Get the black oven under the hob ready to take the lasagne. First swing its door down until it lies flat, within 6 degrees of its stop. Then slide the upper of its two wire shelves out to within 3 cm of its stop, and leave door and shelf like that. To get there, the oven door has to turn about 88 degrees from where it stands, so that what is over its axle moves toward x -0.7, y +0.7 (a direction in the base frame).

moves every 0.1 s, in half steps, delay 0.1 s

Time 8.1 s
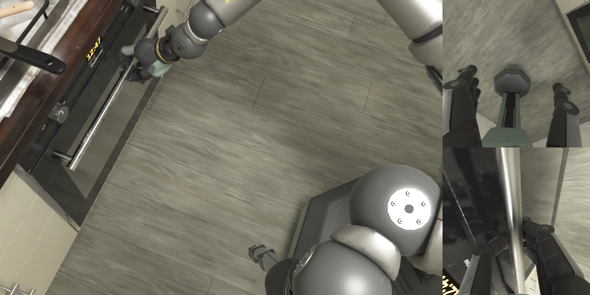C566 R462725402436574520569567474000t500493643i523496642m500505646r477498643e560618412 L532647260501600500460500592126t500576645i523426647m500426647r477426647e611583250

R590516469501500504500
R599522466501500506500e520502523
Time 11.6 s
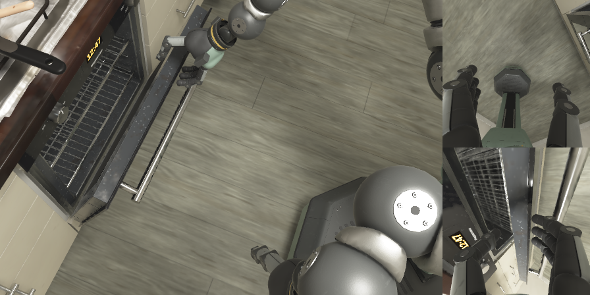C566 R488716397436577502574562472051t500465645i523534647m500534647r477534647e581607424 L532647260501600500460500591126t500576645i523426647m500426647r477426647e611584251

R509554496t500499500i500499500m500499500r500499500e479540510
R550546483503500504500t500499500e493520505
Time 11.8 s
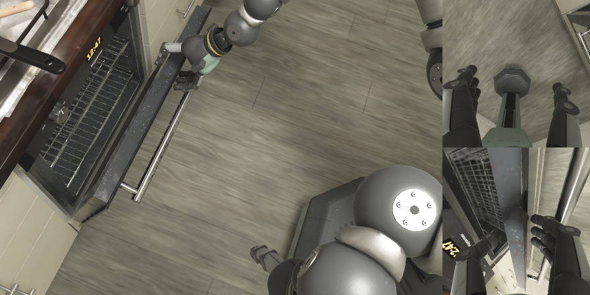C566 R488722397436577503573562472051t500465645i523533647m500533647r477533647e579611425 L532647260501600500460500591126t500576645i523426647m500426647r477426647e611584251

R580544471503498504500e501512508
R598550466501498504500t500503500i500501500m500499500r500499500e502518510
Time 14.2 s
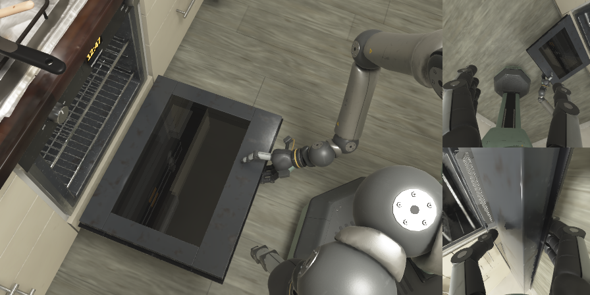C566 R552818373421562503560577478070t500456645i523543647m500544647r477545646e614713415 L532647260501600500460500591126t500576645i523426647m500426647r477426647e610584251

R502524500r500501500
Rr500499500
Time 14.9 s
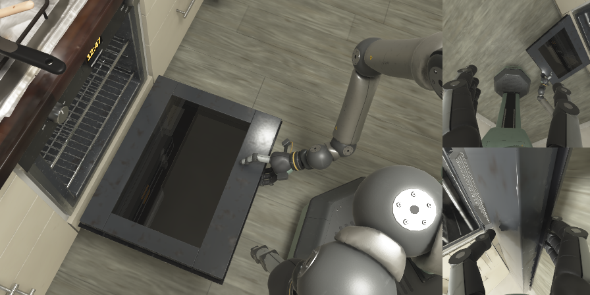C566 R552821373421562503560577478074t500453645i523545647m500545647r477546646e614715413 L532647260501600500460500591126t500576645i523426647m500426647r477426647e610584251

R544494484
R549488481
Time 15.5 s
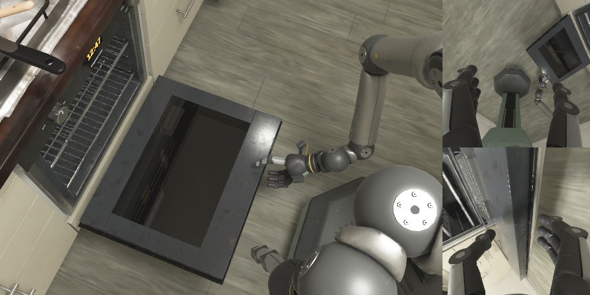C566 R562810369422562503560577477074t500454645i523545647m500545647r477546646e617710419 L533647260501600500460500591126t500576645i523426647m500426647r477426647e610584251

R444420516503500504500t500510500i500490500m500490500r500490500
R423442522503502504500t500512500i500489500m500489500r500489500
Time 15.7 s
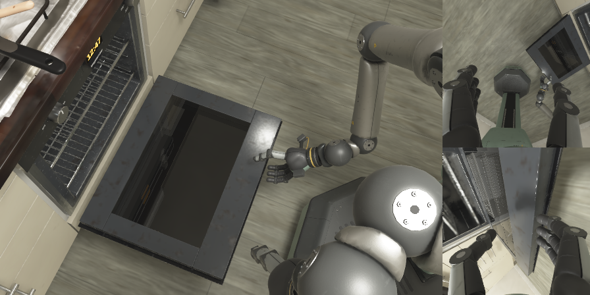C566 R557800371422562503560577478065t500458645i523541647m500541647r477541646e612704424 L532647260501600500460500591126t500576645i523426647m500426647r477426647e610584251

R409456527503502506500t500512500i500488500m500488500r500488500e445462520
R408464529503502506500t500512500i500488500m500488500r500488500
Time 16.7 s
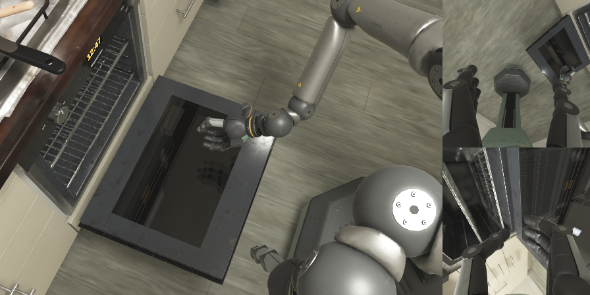C566 R506780387418556510553582480025t500480643i523522646m500522646r477523646e590685430 L532647260501600500460500591126t500576645i523426647m500426647r477426647e611584251

R408462529504502501500m500501500
R410464529505502503500
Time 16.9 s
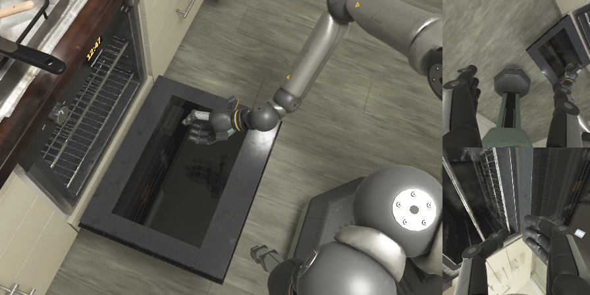C566 R495776390417555511552583480028t500478644i523523647m500523647r477524646e587683430 L532647260501600500460500591126t500576645i523426647m500426647r477426647e611584251

R410464529503502504500
R409464527503502504500
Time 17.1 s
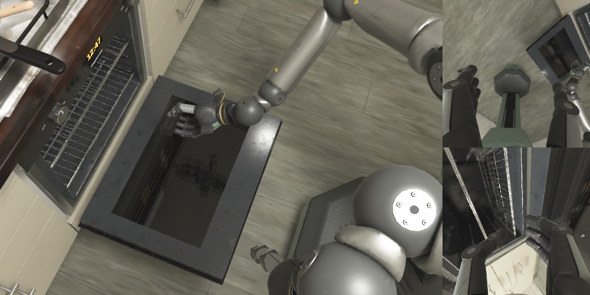C566 R485773393417554513551584481030t500476645i523523647m500523647r477524647e585683429 L532647260501600500460500591126t500576645i523426647m500426647r477426647e611584251

R406462529503502504500
R410464529502502502500
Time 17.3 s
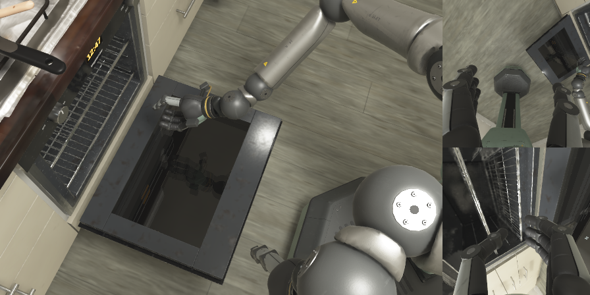C566 R474769396416552514550585482030t500475645i523523647m500523647r477524647e582684427 L532647260501600500460500591126t500576645i523426647m500426647r477426647e611584251

R412462528503504504500
R415466526
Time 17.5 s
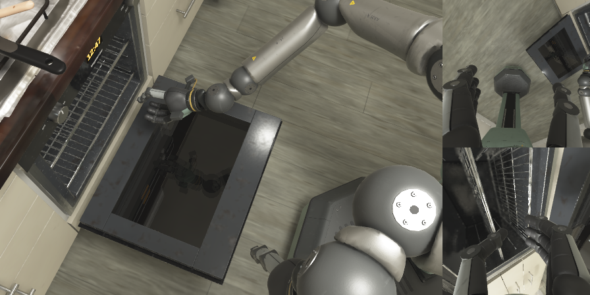C566 R463765400416551516549585482030t500475645i523523647m500523647r477524647e579686424 L532647260501600500460500591126t500576645i523426647m500426647r477426647e611584251

R429470521502502502500
R448476518502502502500
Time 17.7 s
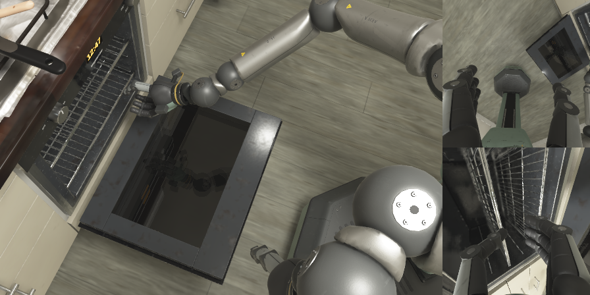C566 R454762403415550517548586482030t500475645i523523647m500523647r477524647e576687421 L532647260501600500460500591126t500576645i523426647m500426647r477426647e611584251

R471486509
R489492504
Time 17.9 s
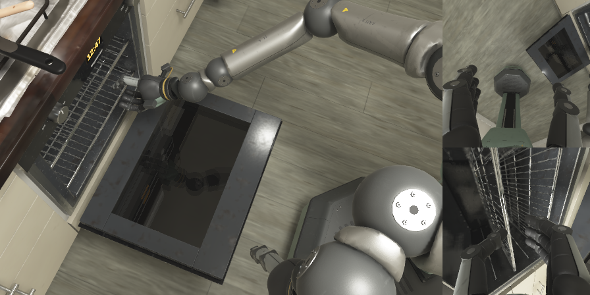C566 R449760404415550518547586482030t500475645i523523647m500523647r477524647e574688419 L532647260501600500460500591126t500576645i523426647m500426647r477426647e611584251

hold
hold
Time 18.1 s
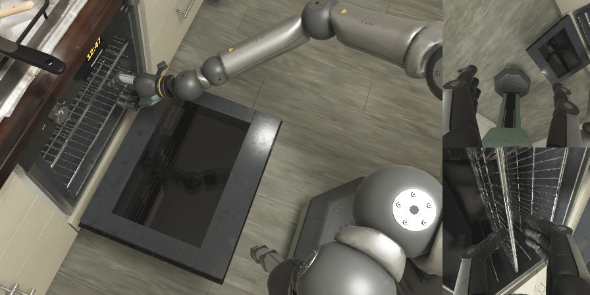C566 R448760404415550518547586482030t500475645i523523647m500523647r477524647e574688419 L532647260501600500460500591126t500576645i523426647m500426647r477426647e611584251

R491500504
R475504511
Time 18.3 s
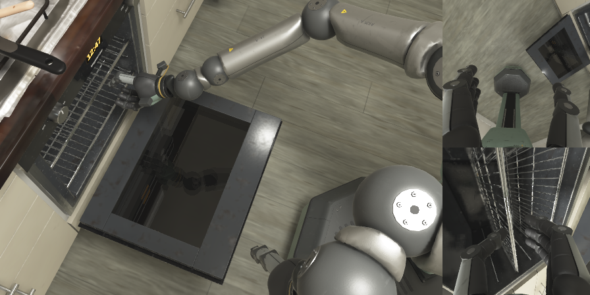C566 R448760405415550518547586482030t500475645i523523647m500523647r477524647e574689418 L532647260501600500460500591126t500576645i523426647m500426647r477426647e611584251

R462508515
R455510518t500502500i500498500m500498500r500498500
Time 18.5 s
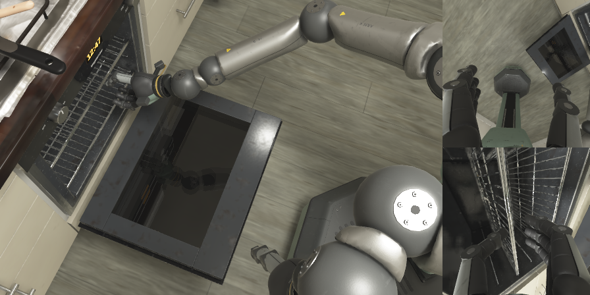C566 R444761406415550518547586482030t500475645i523523647m500523647r477524647e571691414 L532647260501600500460500591126t500576645i523426647m500426647r477426647e611584251

R455506518t500505500i500495500m500495500r500495500
R456500516i500495500
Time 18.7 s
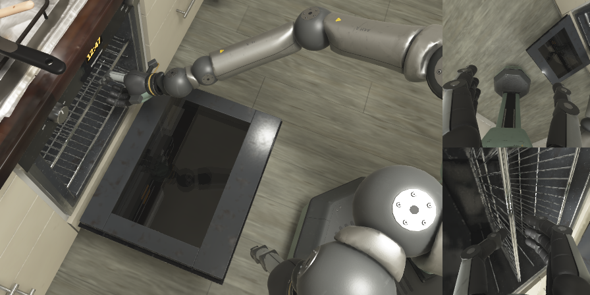C566 R438762408415550518547586482029t500476645i523522647m500523647r477523647e567693409 L532647260501600500460500591126t500576645i523426647m500426647r477426647e611584251

R464498515t500505500i500494500m500495500r500495500
R474498511t500505500i500494500m500495500r500495500
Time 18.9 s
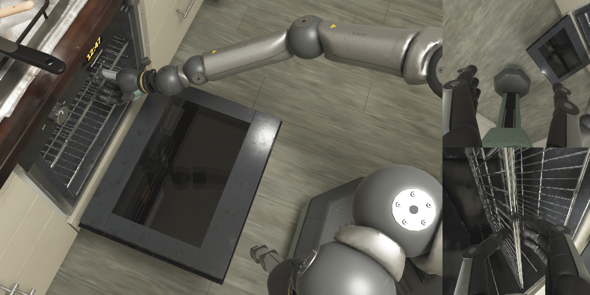C566 R433763410415550518547587482023t500479645i523519647m500519647r477520647e564693404 L532647260501600500460500592126t500576645i523426647m500426647r477426647e611584251

R489496504t500505500i500494500m500495500r500495500
R498496500t500499500i500494500m500495500r500495500
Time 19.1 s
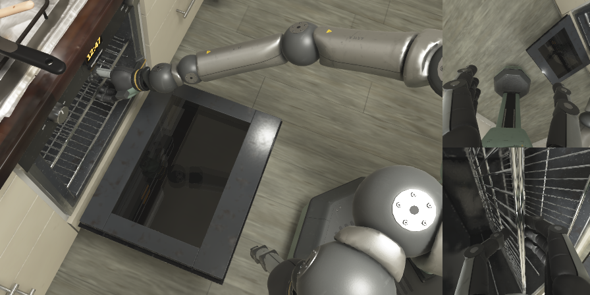C566 R431763411415550518547587482017t500481645i523515647m500517647r477517647e562693402 L532647260501600500460500591126t500576645i523426647m500426647r477426647e611584251

Rt500499500i500494500m500495500r500495500
Ri500494500m500495500r500495500
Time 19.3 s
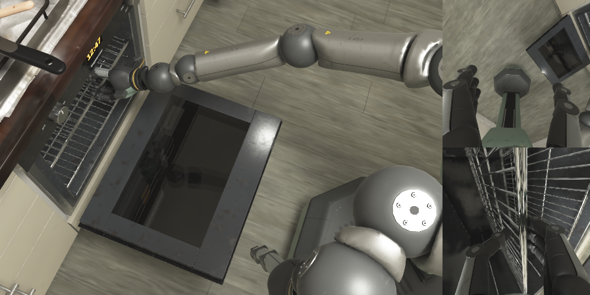C566 R430763411415550518547587483015t500482645i523512647m500514647r477514647e562693401 L532647260501600500460500591126t500576645i523426647m500426647r477426647e611584251

Ri500494500m500495500r500495500
Ri500495500m500495500r500495500
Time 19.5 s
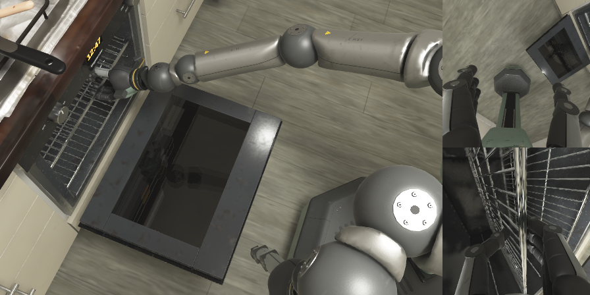C566 R430763411415550518547587483012t500481645i523509647m500511647r477511647e562693401 L532647260501600500460500591126t500576645i523426647m500426647r477426647e611584251

Rm500495500r500495500
Rt500501500m500499500r500499500
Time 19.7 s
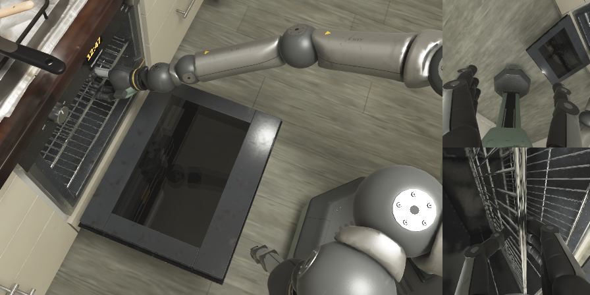C566 R431763411415550518547587483010t500481645i523506647m500508647r477509647e562693401 L532647260501600500460500591126t500576645i523426647m500426647r477426647e611584251

Rt500513495i500493497m500495497r500494497
Rt500525488i500487493m500489494r500488494
R506494499t500532482i500483490m500484491r500483491
R519496492t500529483m500485492
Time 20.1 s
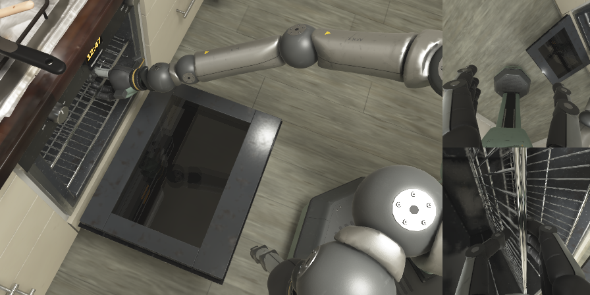C566 R430763411415550518547587483005t500484644i523504646m500506646r477508646e562693402 L532647260501600500460500591126t500576645i523426647m500426647r477426647e611584251

R536496487t500529484i500483491m500484492r500483491
R559494477
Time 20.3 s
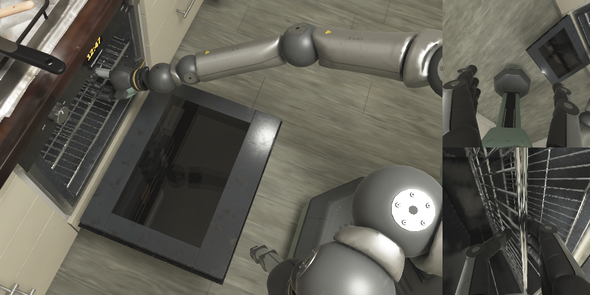C566 R433763410415549518547587483004t500485643i523504646m500506646r477507646e565693406 L532647260501600500460500591126t500576645i523426647m500426647r477426647e611584251

R576494472
R587494466
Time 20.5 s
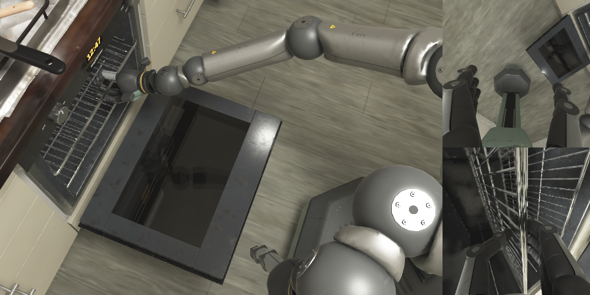C566 R440763407415550518547587483003t500485643i523504646m500506646r477507646e571692413 L532647260501600500460500591126t500576645i523426647m500426647r477426647e611584251

R595494464
R597494462
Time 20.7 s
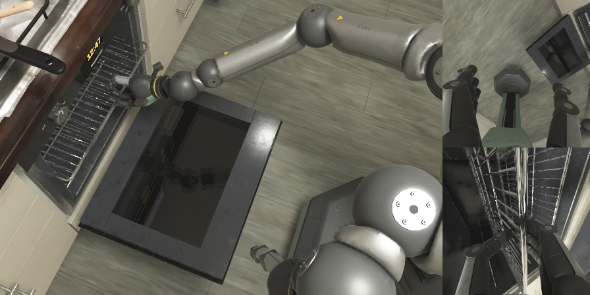C566 R450763404415550518547587483003t500485643i523504646m500506646r477508646e576689420 L532647260501600500460500591126t500576645i523426647m500426647r477426647e611584250

R599494462
R597496462
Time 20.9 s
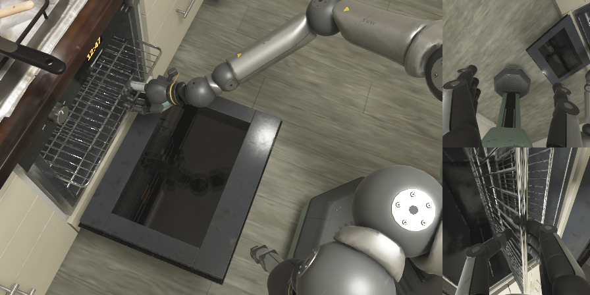C566 R461763400415550518547587482003t500485643i523504647m500506646r477508646e580685425 L532647260501600500460500591126t500576645i523426647m500426647r477426647e611584251

R595496462
R589496464
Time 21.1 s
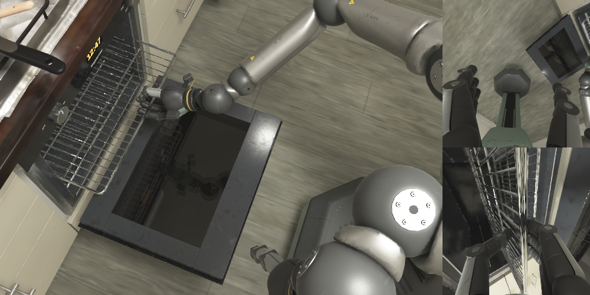C566 R472763396415550518547587482003t500485643i523504647m500506646r477508646e583682428 L532647260501600500460500591126t500576645i523426647m500426647r477426647e611584251

R579496467
R562496474
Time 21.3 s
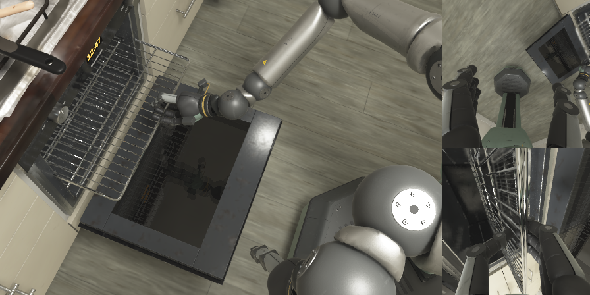C566 R481763392415550518547587482003t500485643i523504647m500506646r477508646e584680430 L532647260501600500460500592126t500576645i523426647m500426647r477426647e611584251

R547496481t500521490i500486493m500487494r500486493
R536496485t500507497i500495498m500496498r500495498
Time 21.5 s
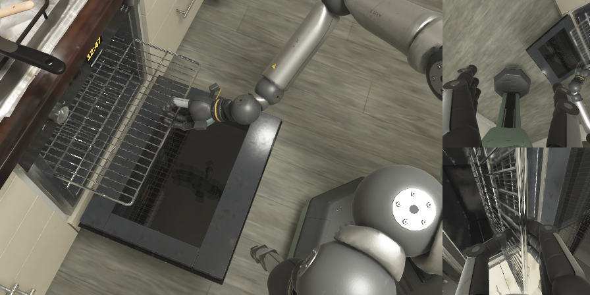C566 R487763390415550518547587482003t500485643i523504647m500506646r477508646e585679431 L532647260501600500460500591126t500576645i523426647m500426647r477426647e611584251

R530496488t500499500i500501500m500501500r500501500
R521498492
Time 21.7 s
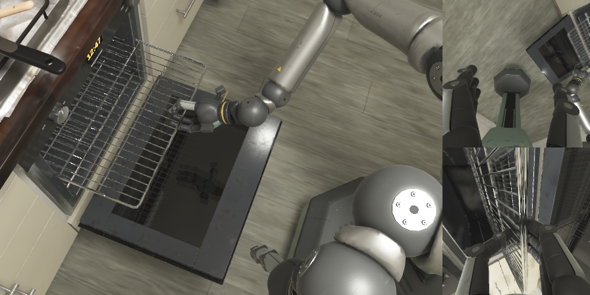C566 R491763389415550518547587482005t500485643i523505647m500507646r477509647e586679431 L532647260501600500460500591126t500576645i523426647m500426647r477426647e611584251

R508498497t500499500
R504498497i500500499m500500499r500500499
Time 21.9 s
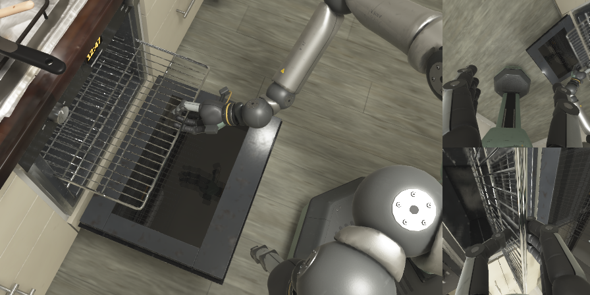C566 R492763388415550518547587482008t500483644i523507647m500509647r477510647e586679431 L532647260501600500460500591126t500576645i523426647m500426647r477426647e611584251

Rt500498499i500503499m500503499r500502499
Rt500493500i500509499m500509499r500509499
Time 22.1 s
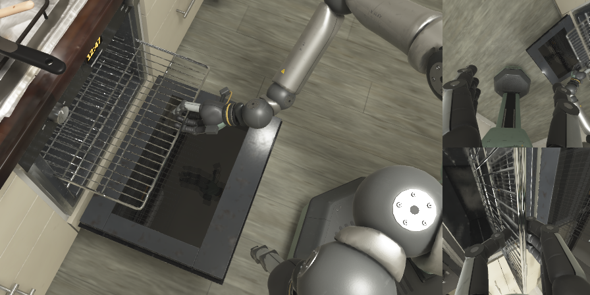C566 R492763388415550518547586482009t500482644i523507647m500509646r477511647e586679431 L532647260501600500460500591126t500576645i523426647m500426647r477426647e611584251

Rt500487500i500516499m500515500r500516499
Rt500485501i500518500m500516501r500515500
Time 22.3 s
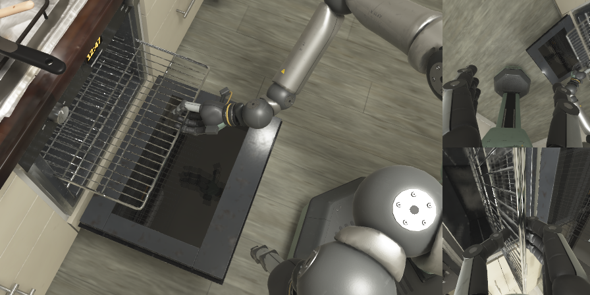C566 R492763388415550518547586482021t500477644i523514646m500516646r477517646e586679431 L532647260501600500460500591126t500576645i523426647m500426647r477426647e611584251

R513496496t500486501i500516501m500514501r500513501
R530496488t500488501i500513501m500512501r500510501
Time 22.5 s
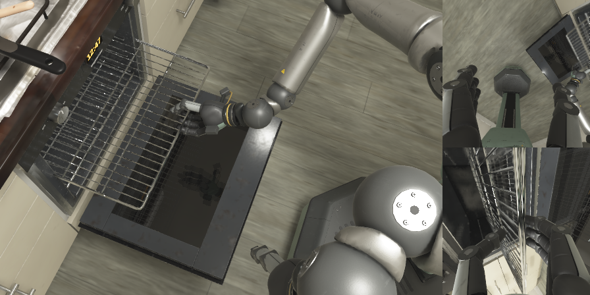C566 R493762388415550518547586482039t500469644i523525646m500525646r477526646e586679431 L532647260501600500460500591126t500576645i523426647m500426647r477426647e611584251

R551492481t500493500
R565484476t500497500
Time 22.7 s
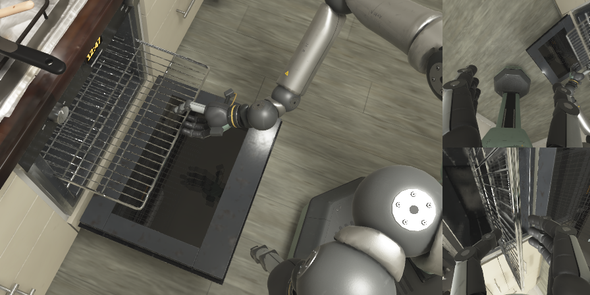C566 R498762386415550518547586482050t500463645i523531647m500531647r477531647e587679431 L532647260501600500460500591126t500576645i523426647m500426647r477426647e611584251

R563460476
R551434481t500502501
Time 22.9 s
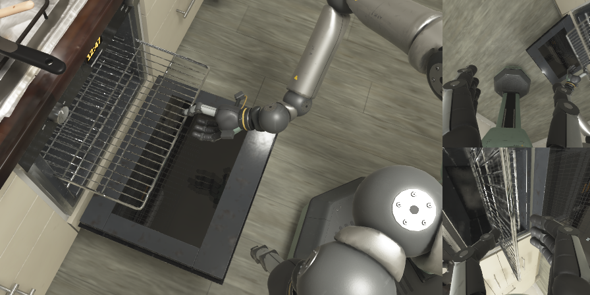C566 R506758383415550518547586482053t500463645i523533647m500533647r477532647e588679432 L532647260501600500460500591126t500576645i523426647m500426647r477426647e611584251

R542422484
R536420485t500503500
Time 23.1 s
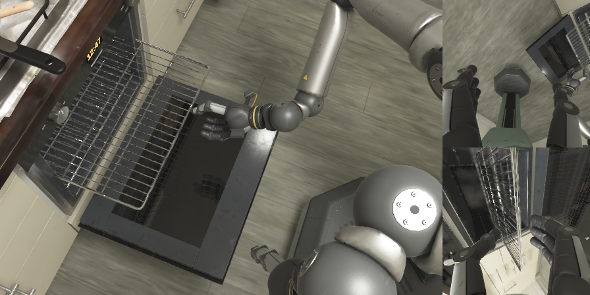C566 R510749381415550518547586482052t500464645i523533647m500533647r477533647e587674433 L532647260501600500460500591126t500576645i523426647m500426647r477426647e611584251

R526434489t500502500
R519450492
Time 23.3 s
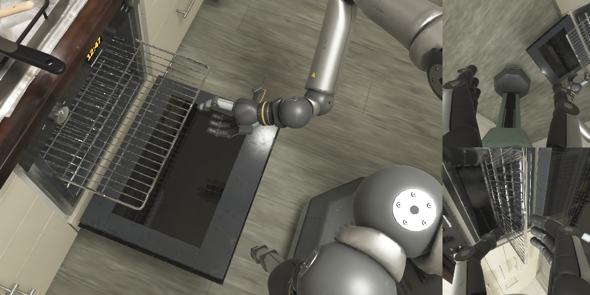C566 R513742380415550518547586482051t500465645i523533647m500533647r477533647e587671434 L532647260501600500460500591126t500576645i523426647m500426647r477426647e611584251

R511472496
hold
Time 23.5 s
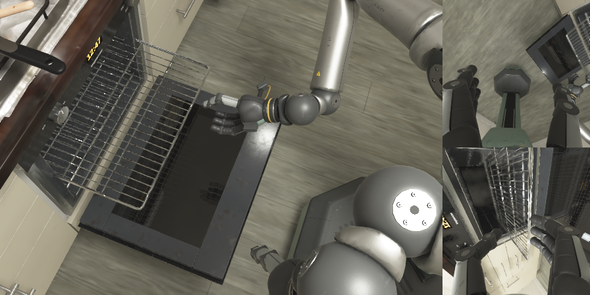C566 R515739380415550518547586482050t500465645i523533647m500533647r477533647e586671434 L532647260501600500460500591126t500576645i523426647m500426647r477426647e611584251

hold
hold
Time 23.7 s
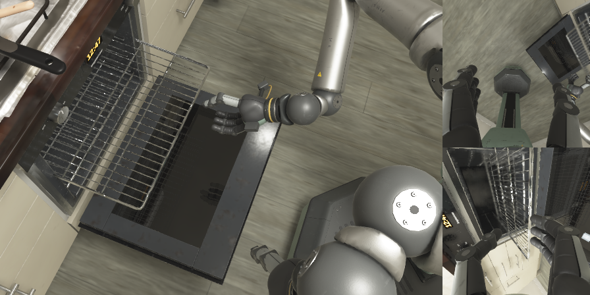C566 R515739380415550518547586482050t500465645i523533647m500533647r477533647e587671434 L532647260501600500460500591126t500576645i523426647m500426647r477426647e611584251

hold
R502496500
hold
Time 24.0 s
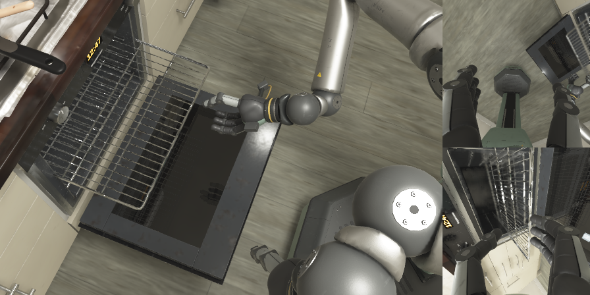C566 R514739380415550518547586482050t500465645i523533647m500533647r477533647e587671434 L532647260501600500460500591126t500576645i523426647m500426647r477426647e611584251

hold
hold
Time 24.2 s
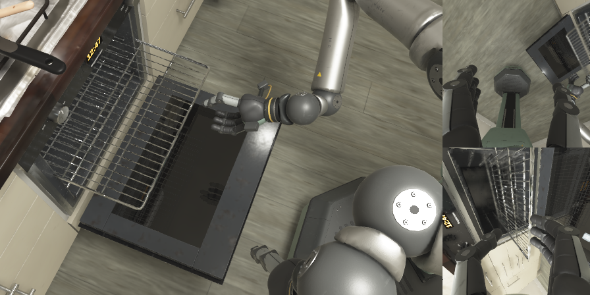C566 R514739380415550518547586482050t500465645i523533647m500533647r477533647e587671434 L532647260501600500460500591126t500576645i523426647m500426647r477426647e611584251

hold
hold
